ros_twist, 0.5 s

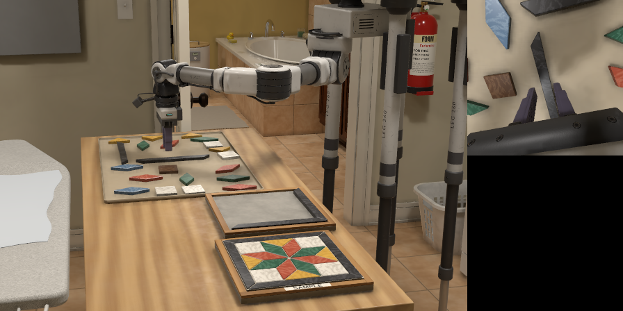R 727 -112 54, 0 0 -100, -21 -98 0, 31. Base. Camera 1436 1832 655, -41 -86 -29, -90 43 0

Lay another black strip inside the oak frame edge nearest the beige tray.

twist: {linear: {x: -0.028, y: 0.003, z: -0.030}, angular: {x: -0.02, y: 0.01, z: 0.00}}
gripper: {position: 0.031}
cmd_vel: {linear: {x: 0.000, y: 0.000}, angular: {z: 0.000}}
